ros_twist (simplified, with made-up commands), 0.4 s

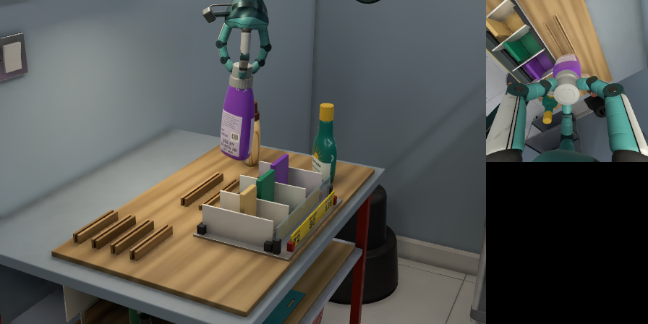R 617 -218 1151, 7 -6 -100, -6 -100 5, 36, tips 0 -26 152, 22 13 151, -23 13 151. Base. Camera 734 1192 1519, -8 -92 -38, -100 8 0

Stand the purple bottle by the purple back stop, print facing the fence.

twist: {linear: {x: -0.053, y: 0.089, z: 0.082}, angular: {x: 0.13, y: 0.11, z: -1.12}}
gripper: {position: 0.021}
thumb: {thumb_x: 0.000, thumb_y: 0.000, thumb_z: 0.000}
index: {index_x: 0.002, index_y: 0.000, index_z: 0.000}
middle: {middle_x: 0.000, middle_y: 0.000, middle_z: 0.000}
cmd_vel: {linear: {x: 0.000, y: 0.000}, angular: {z: 0.000}}
